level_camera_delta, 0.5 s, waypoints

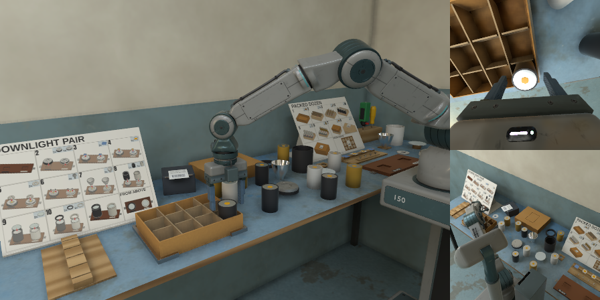R -6 384 817, 1 100 -1, 90 0 43, 78. Base. Camera 469, -1 27 96, 100 3 0

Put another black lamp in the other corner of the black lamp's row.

R569453539500500500500 B500500500
